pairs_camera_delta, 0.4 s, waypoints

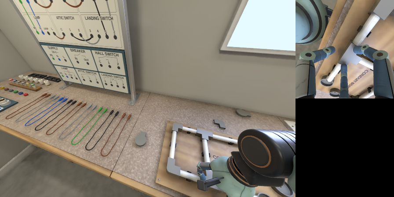R 217 288 325, -1 78 62, 30 -59 75, 51, tips 0 -34 146, 29 14 144, -30 15 144. Base. Camera 483, 0 -76 -65

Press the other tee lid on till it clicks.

position x=-1 y=+10 z=+5 rotation rx=-1.5 ry=+0.1 rz=+0.3 grip=+4 thumb thumb_x=+0 thumb_y=+0 thumb_z=+0 index index_x=+1 index_y=+6 index_z=+5 middle middle_x=+1 middle_y=+5 middle_z=+5 | base forward=+0 left=+0 turn_left=+0.0
